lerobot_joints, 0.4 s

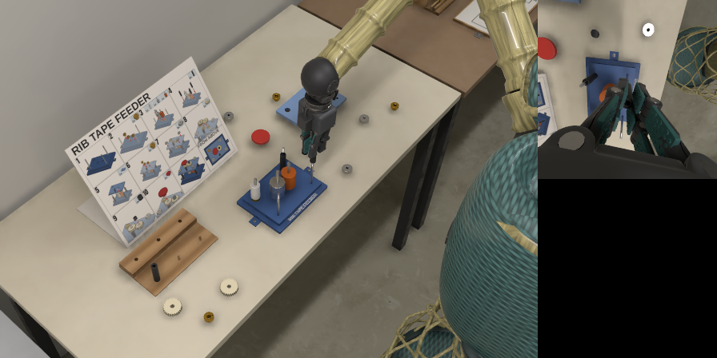R joints 136 35 50 124 -63 -64 3, 582 -96 175, 0 0 -100, -92 39 0, 10. Torso joints 571. Base. Camera 154 985 1486, 28 -56 -78, -89 -46 0
{"j1.pos": 135.7, "j2.pos": 35.0, "j3.pos": 50.4, "j4.pos": 123.8, "j5.pos": -62.7, "j6.pos": -64.1, "j7.pos": 2.7, "grip.pos": 9, "t1.pos": 570.8, "forward.pos": 0.0, "left.pos": 0.0, "turn_left.pos": 0.0}

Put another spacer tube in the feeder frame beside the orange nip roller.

{"j1.pos": 135.3, "j2.pos": 34.8, "j3.pos": 49.8, "j4.pos": 124.1, "j5.pos": -63.4, "j6.pos": -63.3, "j7.pos": 3.1, "grip.pos": 0, "t1.pos": 570.8, "forward.pos": 0.0, "left.pos": 0.0, "turn_left.pos": 0.0}
